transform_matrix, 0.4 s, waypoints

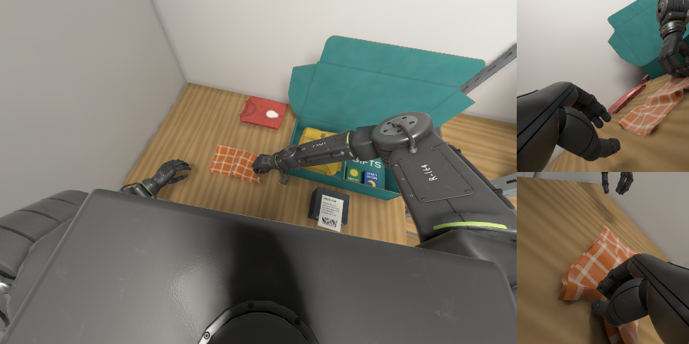R 409 59 811, 1 10 -99, 10 99 10, 0, tips 13 35 102, 18 48 105, 3 48 104, -11 45 103, -23 47 92. L 330 339 873, 55 -38 -74, -66 35 -67, 23, tips 13 -21 105, 18 -57 106, 3 -57 105, -11 -58 102, -24 -59 92. Base. Camera 110 12 1491, 40 7 -91, 18 -98 0
right matrix: -0.995 0.101 0.009 0.409 0.102 0.989 0.103 0.059 0.002 0.103 -0.995 0.811; gripper: 0.000; thumb: 0.013 0.035 0.102; index: 0.018 0.048 0.105; middle: 0.003 0.048 0.104; ring: -0.011 0.045 0.103; little: -0.023 0.047 0.092
left matrix: -0.514 -0.658 0.550 0.330 -0.855 0.349 -0.383 0.339 0.060 -0.667 -0.743 0.873; gripper: 0.023; thumb: 0.013 -0.021 0.105; index: 0.018 -0.057 0.106; middle: 0.003 -0.057 0.105; ring: -0.011 -0.058 0.102; little: -0.024 -0.059 0.092
base: 0.000 0.000 0.000

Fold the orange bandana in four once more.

right matrix: -0.994 0.109 0.015 0.410 0.110 0.986 0.128 0.064 -0.001 0.129 -0.992 0.829; thumb: 0.015 0.052 0.094; index: 0.017 0.037 0.101; middle: 0.004 0.044 0.102; ring: -0.011 0.044 0.103; little: -0.023 0.046 0.092
left matrix: -0.514 -0.659 0.549 0.330 -0.855 0.349 -0.383 0.339 0.061 -0.667 -0.743 0.873; thumb: 0.012 -0.021 0.105; little: -0.023 -0.058 0.092
